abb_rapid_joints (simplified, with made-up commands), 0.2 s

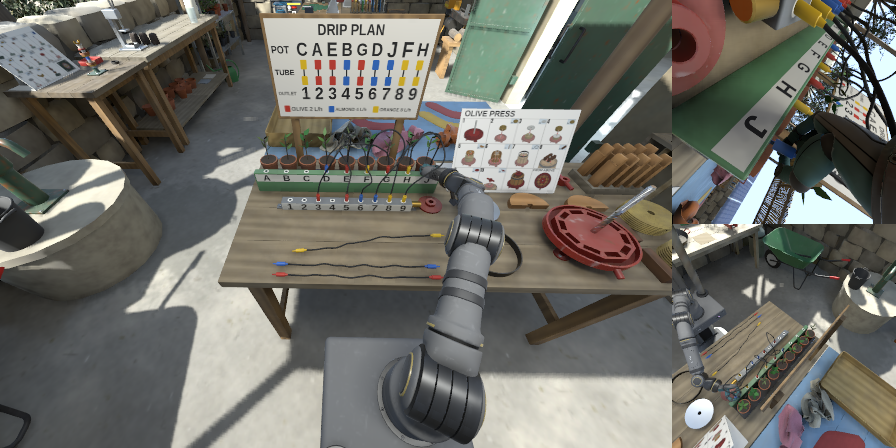R joints 22 65 -5 51 -76 -49 -16, 753 -173 953, 93 -26 -26, 27 96 2, 0, tips 10 34 89, 16 41 92, 6 39 51. Torso joints 523. Base. Head 1 50. Camera 16 159 1491, 64 1 -77, 2 -100 0
MoveAbsJ [22.2,65.5,-5.4,51.5,-76.0,-48.7,-15.8], v10, fine, tool0;
g_MoveTo 0.0;
Set_thumb [10.4,33.8,89.5];
Set_index [16.2,41.1,92.0];
Set_middle [5.6,38.6,50.6];
Set_torso [522.9];
Set_base [0.0,0.0,0.0];
Set_head [1.1,50.1];

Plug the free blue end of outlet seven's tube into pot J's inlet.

MoveAbsJ [22.3,65.5,-5.1,52.9,-75.5,-48.7,-17.1], v50, fine, tool0;
Set_thumb [18.3,53.8,76.5];
Set_index [21.2,23.1,75.0];
Set_middle [5.6,37.7,53.1];
Set_base [0.0,-0.2,0.0];
